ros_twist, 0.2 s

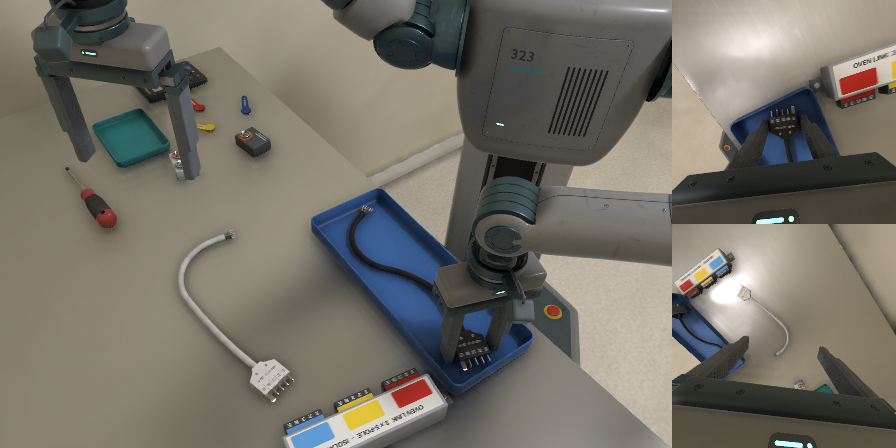R 519 -503 292, 0 0 -100, 0 -100 0, 128. L 498 -66 19, 0 0 -100, 49 -87 0, 60. Camera 1006 -137 749, -68 -17 -71, -24 97 0

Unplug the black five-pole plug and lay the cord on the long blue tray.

right_twist: {linear: {x: 0.000, y: 0.000, z: 0.000}, angular: {x: 0.00, y: 0.00, z: 0.00}}
right_gripper: {position: 0.128}
left_twist: {linear: {x: 0.000, y: -0.003, z: 0.092}, angular: {x: 0.00, y: 0.00, z: 0.00}}
left_gripper: {position: 0.060}
